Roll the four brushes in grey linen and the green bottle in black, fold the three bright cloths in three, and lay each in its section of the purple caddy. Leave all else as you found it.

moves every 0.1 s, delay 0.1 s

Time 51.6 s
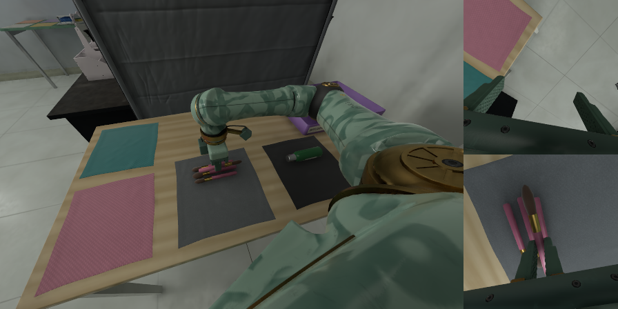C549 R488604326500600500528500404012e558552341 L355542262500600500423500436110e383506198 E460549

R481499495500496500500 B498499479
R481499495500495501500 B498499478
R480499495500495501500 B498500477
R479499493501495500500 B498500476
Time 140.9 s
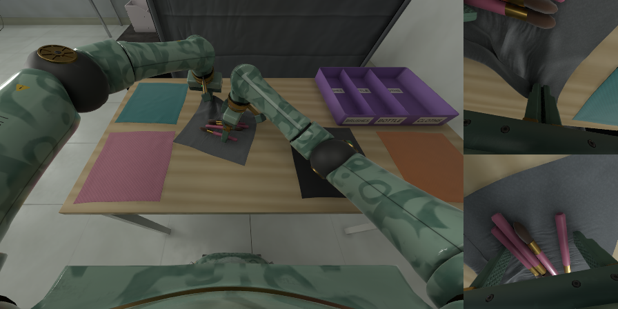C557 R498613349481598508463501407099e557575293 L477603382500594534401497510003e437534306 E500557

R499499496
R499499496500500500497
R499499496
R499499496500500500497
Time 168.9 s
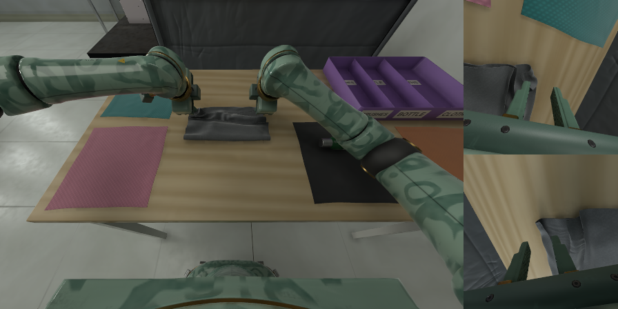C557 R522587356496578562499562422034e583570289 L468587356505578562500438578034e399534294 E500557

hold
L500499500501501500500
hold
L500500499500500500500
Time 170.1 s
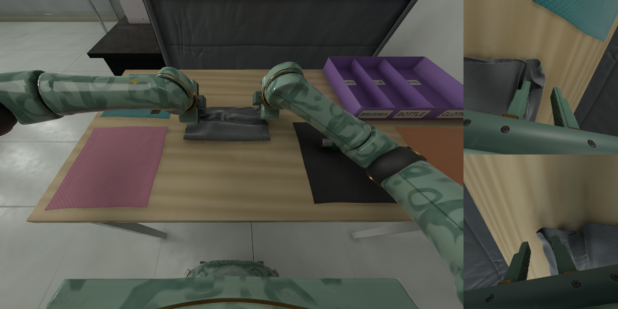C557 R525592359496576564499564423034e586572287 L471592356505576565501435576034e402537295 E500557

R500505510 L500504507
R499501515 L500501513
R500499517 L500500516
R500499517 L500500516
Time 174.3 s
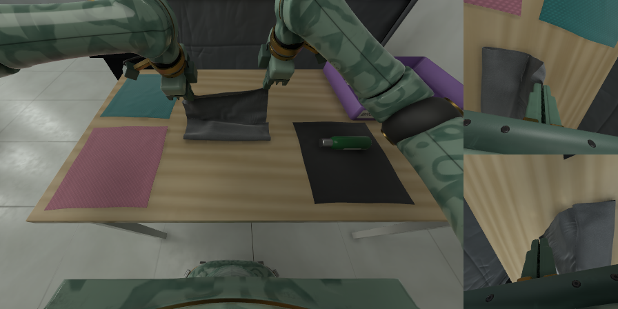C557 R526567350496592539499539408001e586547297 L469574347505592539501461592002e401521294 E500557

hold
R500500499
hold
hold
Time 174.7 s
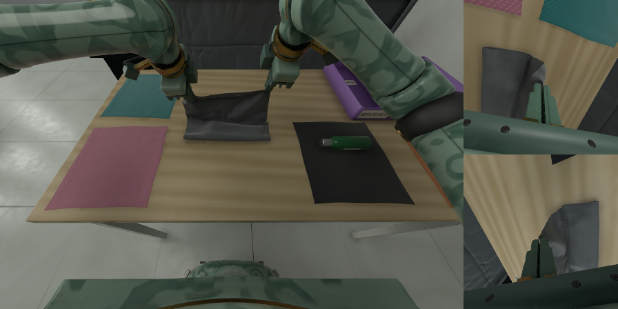C557 R526566347496592539499539408001e587546297 L469574347505592539501461592002e401521294 E500557

hold
R500497495501500500500 L500494496502500500500
R500495491502500500500e503501498 L499489493503500500500
R500494490503500500500 L499488490503500500500
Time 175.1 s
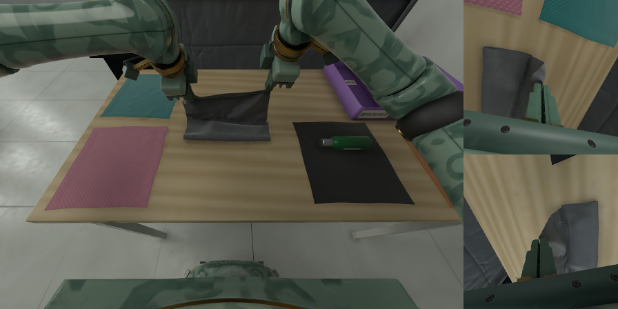C557 R526565345496592540499540408001e587546297 L469572346505591540501459591002e400519293 E500557

R500495490503500500500 L499490490502500500500
R500496490502500500500 L498491490502500500500
R500496490502500500500 L499492489502500500500
R500497493 L500495492
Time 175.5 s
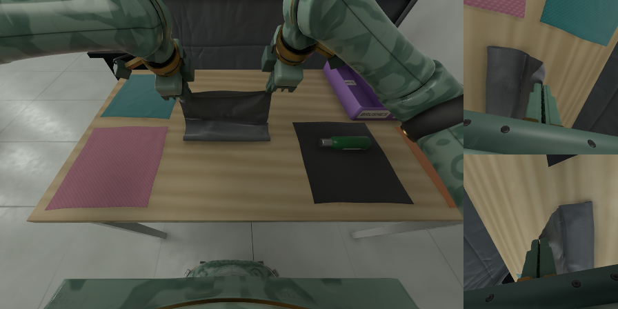C557 R526564341495590543499543410001e589545296 L468568342506590544501456590002e398517291 E500557

hold
hold
hold
L500499499501500500500
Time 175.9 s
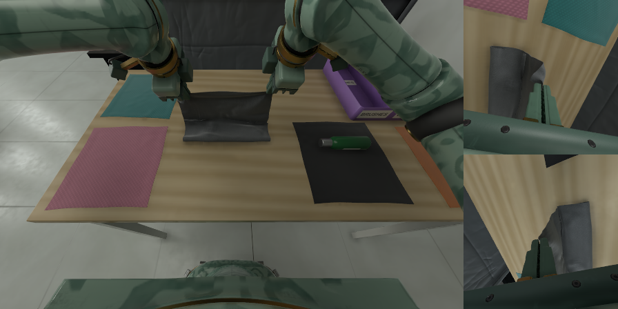C557 R526563340495590544499544410001e590545296 L468568341506590544501456590002e398517291 E500557

hold
hold
hold
hold
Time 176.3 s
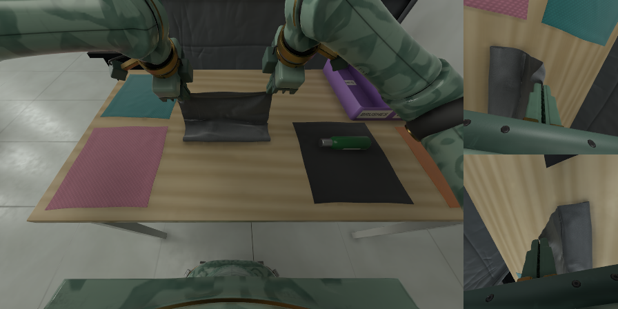C557 R526563340495590544499544410001e590545296 L468568341506589545501455589002e398517291 E500557

R500500486502500500500 L500500488501500500500
R500502473503500500500 L500502477502500500500
R500504468503500500500 L500504473503500500500
R500508470502500500500 L500507474502500500500e495494495
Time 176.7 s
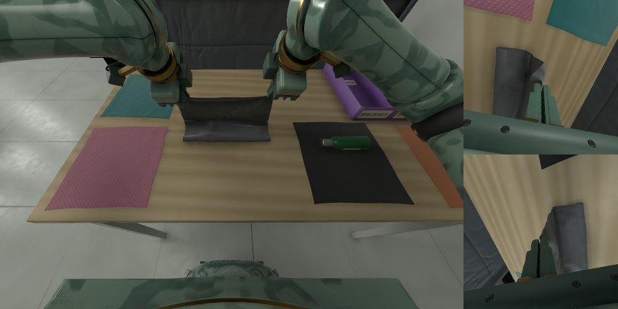C557 R526564333495588547499547412001e593544295 L468568335506588547501453588002e395516289 E500557

R500513472502500500500 L500511476502500501500e496497497
R500515473502501500500 L500512477502500501500
R499517474502501500500e503508497 L500514478502500500500
R500520477502500500500 L500516480503500500500
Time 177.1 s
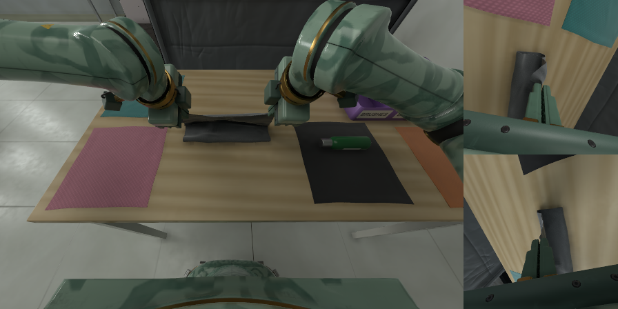C557 R525569323495587550499550413001e596544293 L468572326505587549501451587002e394516289 E500557

R500522480502500499500 L500519483
R500523482502500500500 L501520485502500500500
R500525485502500500500 L500521487503500500500
R500526489502500500500 L500522489503500500500
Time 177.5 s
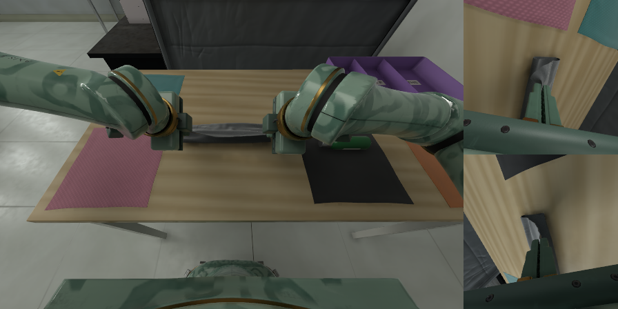C557 R525578314495585553499553415001e597550291 L468580318505585552501447585002e394520289 E500557

R500527492502500500500e499527491 L500523492502500500500
R500527494502500500500e500529489 L500522495502500500500
R500523499502500500500e501525488 L500519500502500500500
R500518503 L500515503
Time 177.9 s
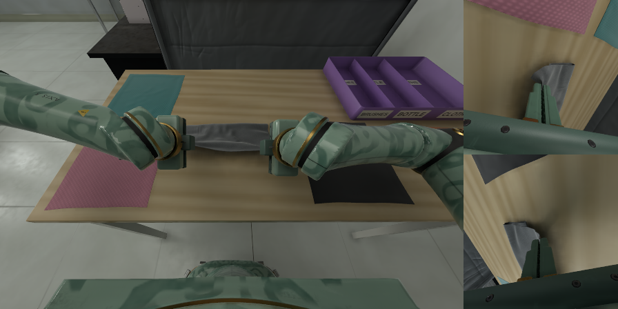C557 R525591310495583556499556417001e597563286 L468591314505583556501444583002e396528292 E500557

R500510503 L500508503
R501503501
hold
R500499499
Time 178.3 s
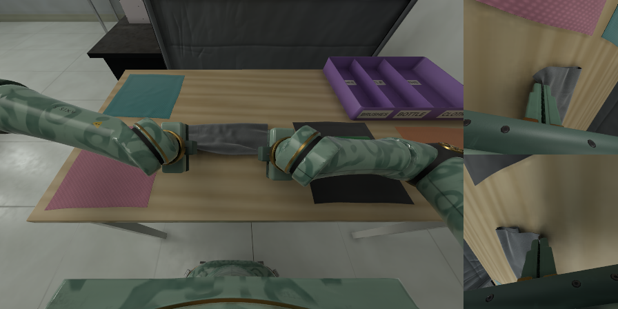C557 R525595311495583556499556417001e598566284 L468594316505583556501444583002e396530292 E500557

hold
R500500499501500500510 L500500500501500500510
R500500500501500500508 L500500499501500500507
L500500499
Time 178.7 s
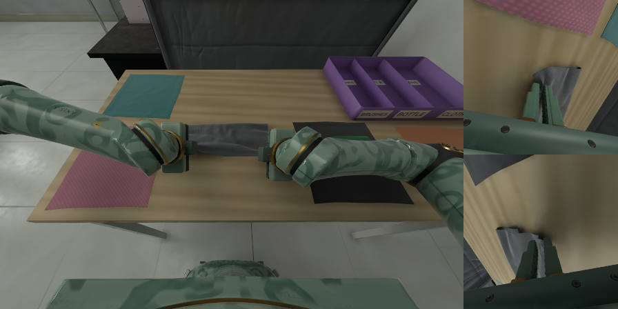C557 R525595311495582557499557418011e598566284 L468594316505582557501443582011e396530292 E500557

hold
R500499499500500500510 L500500500500500500510
hold
hold
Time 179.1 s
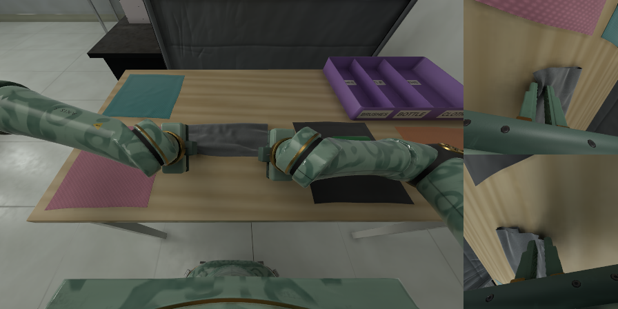C557 R525595311495582557499557418018e598566284 L468595316505582557501443582019e396530292 E500557

hold
R500498499499500500503 L500499499499500500500
R500494497497500500500 L500495497497500500500
R499489496495500500500 L500491494495500500506
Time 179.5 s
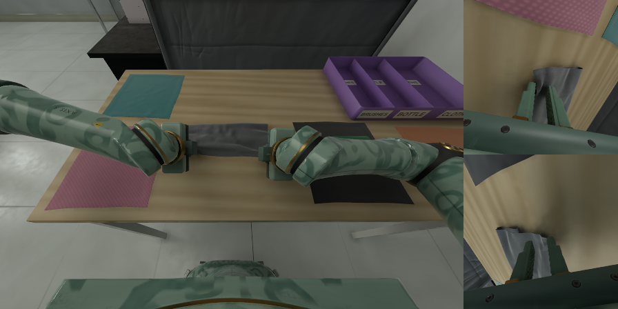C557 R525594310495583555499555416021e598565285 L468594315505583555501445583018e396529292 E500557

R499486494494500500500 L500487493494500500500
R500486494493501500504 L499484494493500500507
R500489496494507502500 L494485499492500500500
R499493499495513503500 L487487504491500500508
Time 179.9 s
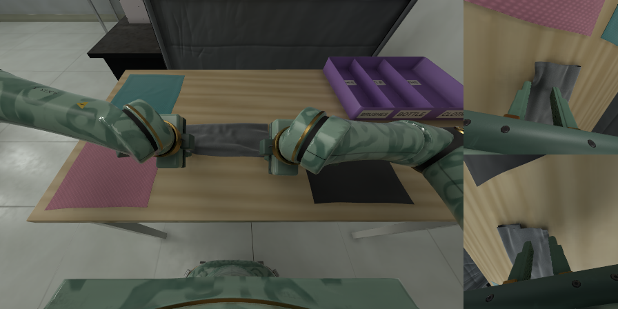C557 R525589309496588548497548412025e597559288 L468589313505588548501452588032e395525291 E500557

R498495500495516504500 L482490508490500500500
R497495501495517504503e492485509 L480492512490500500504
R497495502495517504500 L481496513490500500500
R496496503494517504500 L484499513491500500503
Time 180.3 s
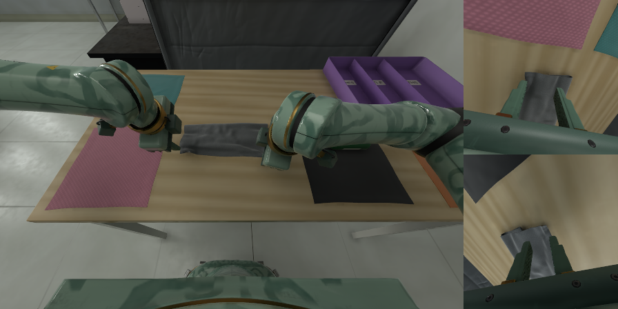C557 R524587309502591542473541413028e594551293 L460585318505594534501466594044e388522285 E500557

R494496503494516504500 L486501513492500500500
R493496503495516504503 L487502514492500500503
R492496504495517504500 L488503515491500500500
R492496505495517504500e489492506 L490503515492500500500
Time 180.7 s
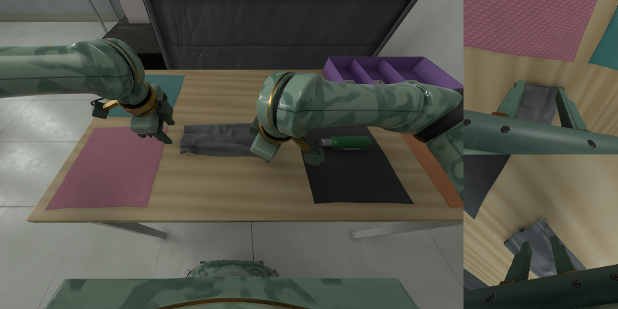C557 R522585311507594533446531422031e589543297 L454586325506598519501481598050e386523283 E500557

R492497505495516504500 L494502510496500500500
R491497505495516504503
R490497506495517504500
R489497506495517504500
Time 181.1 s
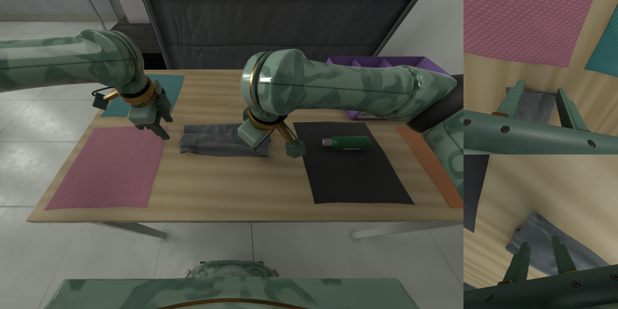C557 R518584314509597524426522437034e584539299 L452586327506599515501485599050e386524284 E500557

R489498506495516504500
R489497506496516504503
R489498506496517504500e490498503
R488498506495517504500
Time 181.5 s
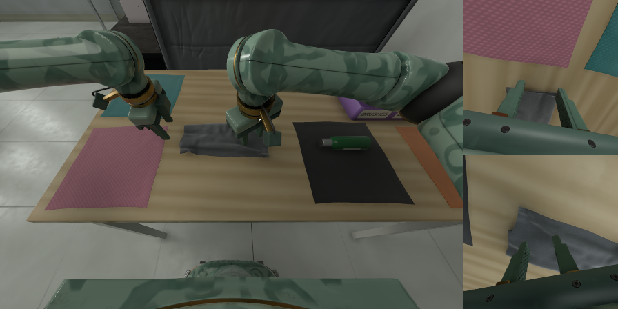C557 R514583317508598516413515454037e581537300 L452586327506599516501484599050e386524284 E500557

R488498506495516505500
R489498506495516505503
R489499505495517504500
R488499504495517504500
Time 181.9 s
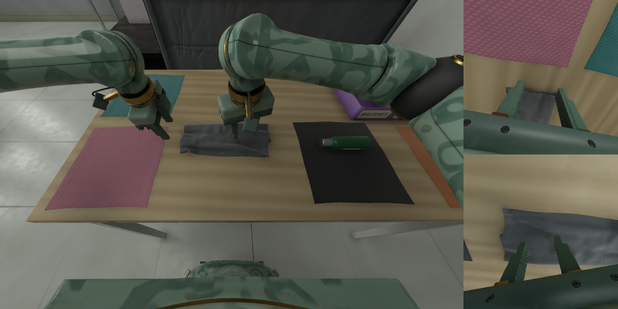C557 R508583320505600506402506480040e575535302 L452586327506599516501484599050e386524284 E500557

R489499505496516504500
R490499505496515504500
R490501504497510503500e492505501
R490504504
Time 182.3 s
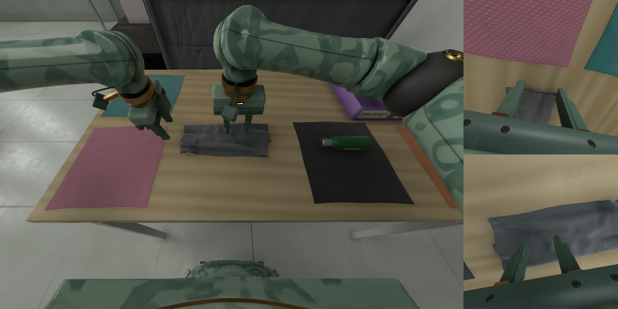C557 R504583322500600500400500500040e573534302 L452586327506599516501484599050e386524284 E500557

R489508504
R490509504
R494505503
hold
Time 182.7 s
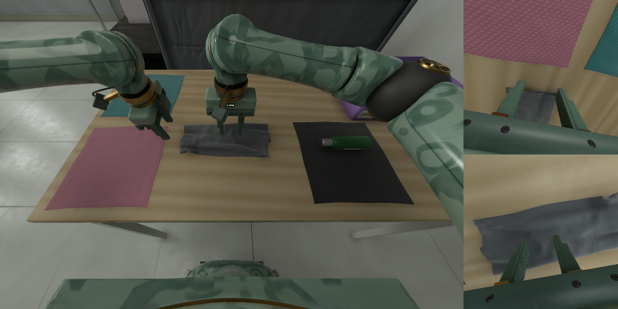C557 R499586324500600500400500501040e568537303 L452587327506599516501484599050e386524284 E500557

hold
hold
R500505501
R500510502
R500512503
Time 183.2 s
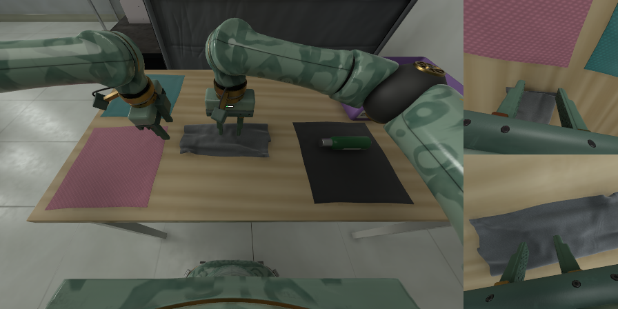C557 R499589325500600500400500501040e567539303 L452587327506599516501484599050e386524284 E500557

R500511503
R500508501
R500505500
R500503500
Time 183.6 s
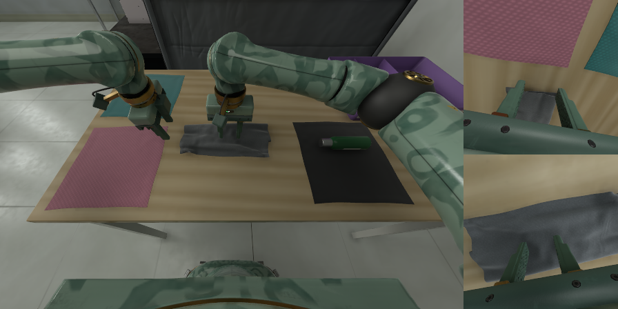C557 R499593326500600500400500501040e567542302 L452587327506599516501484599050e386524284 E500557

R500503499
R500503499
R501503499
hold
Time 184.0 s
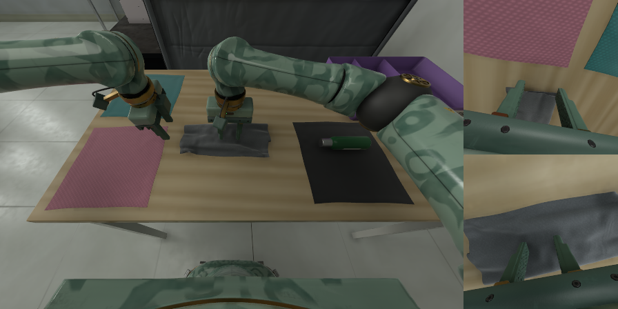C557 R499594326500600500400500501040e567543302 L452587327506599516501484599050e386524284 E500557

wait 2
R500500500
R500501500
R500502500
R500502500
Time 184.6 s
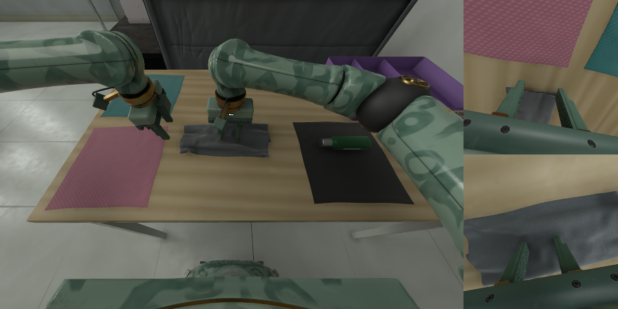C557 R499595326500600500400500501040e567544302 L452587327506599516501484599050e386524284 E500557

hold
hold
hold
R500500504
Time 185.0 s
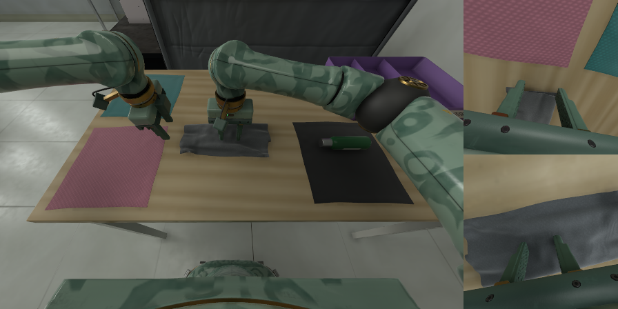C557 R499595326500600500400500501040e567544302 L452587327506599516501484599050e386524284 E500557

R500500508
R500500509
R500501509
R500501509
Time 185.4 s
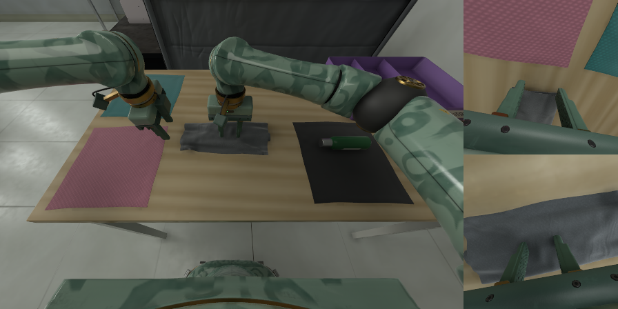C557 R499595330500600500400500501040e566544302 L452587327506599516501484599050e386524284 E500557

R500501509
R500501509
R500501509
R500501509
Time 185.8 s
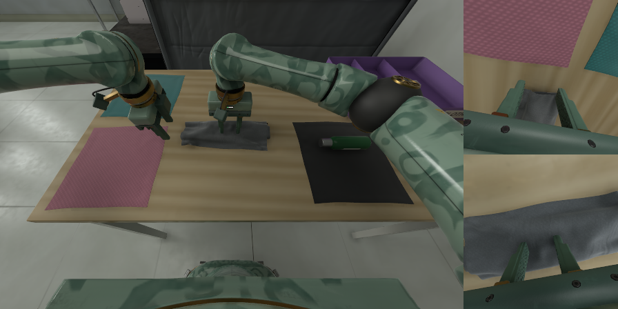C557 R500595333500600500400500501040e564544303 L452587327506599516501484599050e386524284 E500557

R500501509
R500501509
R500501509
hold
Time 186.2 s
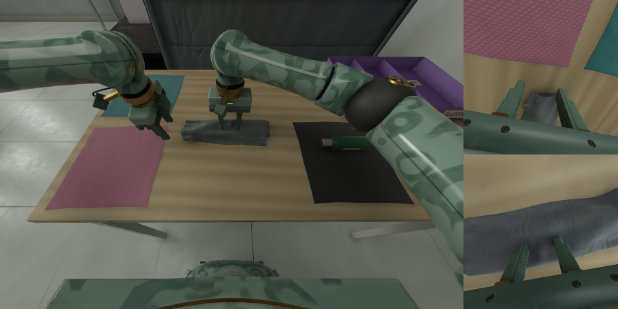C557 R500595338500600500400500501040e562544303 L452587327506599516501484599050e386524284 E500557

hold
hold
R501501500
R501501503
R500501506
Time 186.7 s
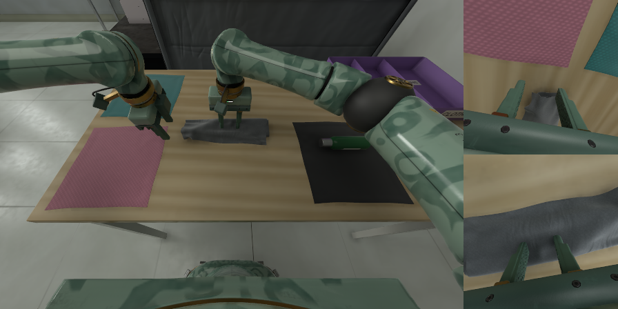C557 R500595339500600500400500501040e562544303 L452587327506599516501484599050e386524284 E500557

R500501508500500500503
R500501510
R500501510
R500501510500500500497
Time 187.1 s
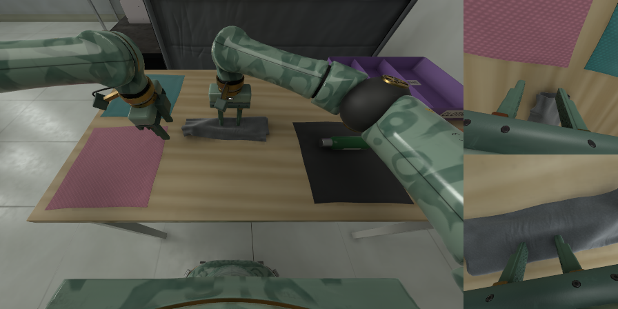C557 R500595342500600500400500501043e560544303 L452587327506599516501484599050e386524284 E500557

R500501510
R501501510
R501502510
R500502510
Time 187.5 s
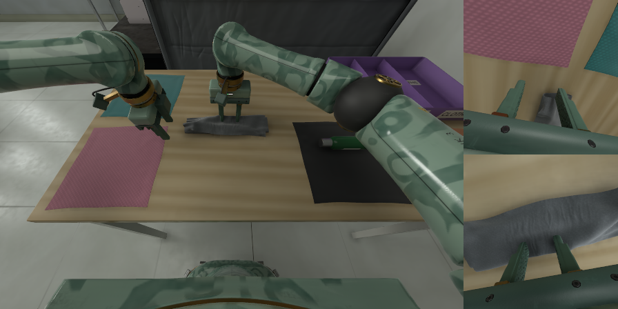C557 R500595347500600500400500501040e556543303 L452587327506599516501484599050e386524284 E500557

R500502509
R500502510500500500503
R500503510
R500503510
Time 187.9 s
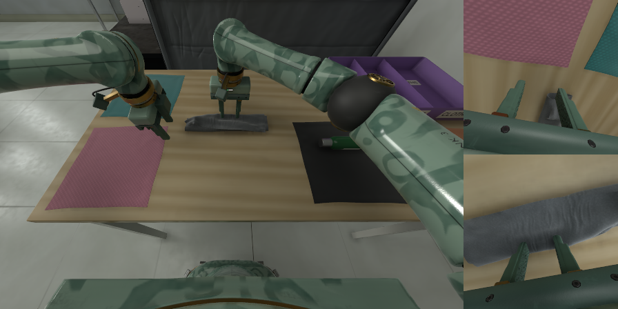C557 R500594351500600500400500501042e552543303 L452587327506599516501484599050e386524284 E500557

R500503507500500500497
hold
hold
hold
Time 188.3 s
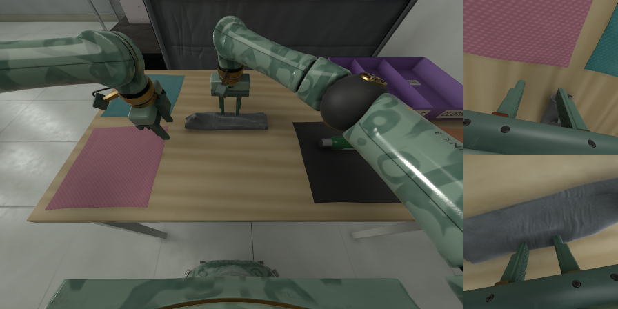C557 R500594354500600500400500501040e550542303 L452587327506599516501484599050e386524284 E500557

hold
hold
R500502500500500500503
R500497499
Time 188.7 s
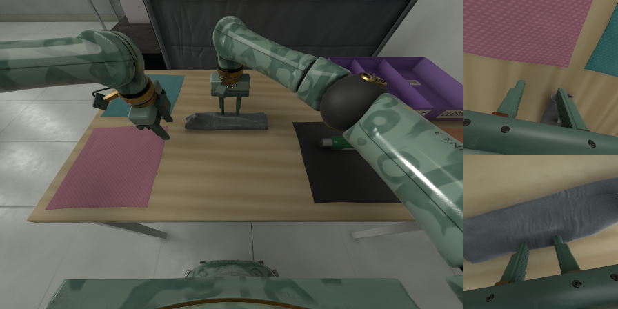C557 R500594354500600500400500501041e550542302 L452587327506599516501484599050e386524284 E500557

R500487499
R504478496501500500497
R511473491
R519475486
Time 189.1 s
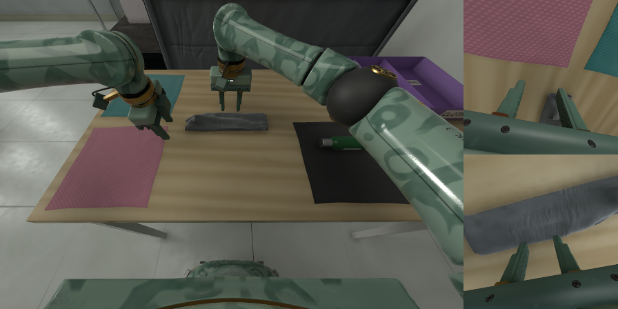C557 R502587352500600501400500501040e555538303 L452586327506599516501484599050e386524284 E500557

R524478485
R526483485499496500500
R524488488500490500500e527500498
R522492491500487500503
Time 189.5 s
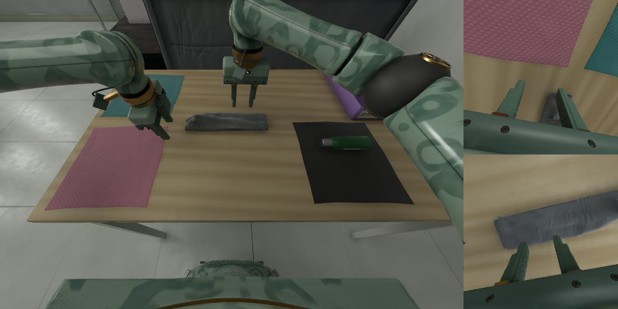C557 R511580346500600501400500497040e566536303 L452587327506599516501484599050e386524284 E500557

R521494492499486500500
R521495492499485499500
R520495493500485499500
R520496495500485500500
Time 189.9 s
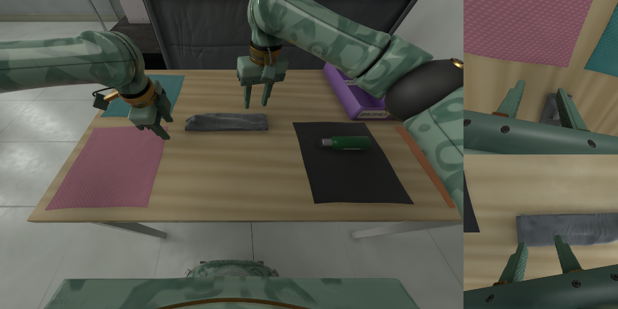C557 R521577343500600500404500473043e577537301 L452587327506599516501484599050e386524284 E500557

R520497497500485500500
R516499498500488500500
hold
hold
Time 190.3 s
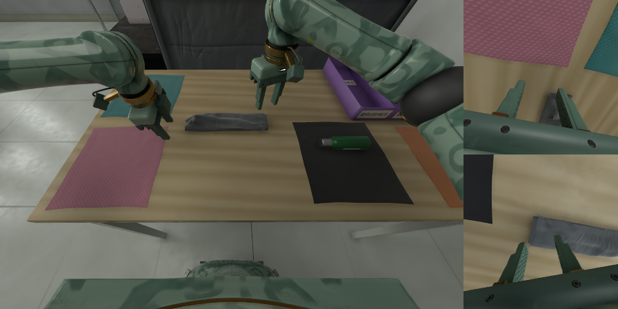C557 R527577342499600500410500457043e583538300 L452587327506599516501484599050e386524284 E500557

hold
B500498500
B499491500
B498481500
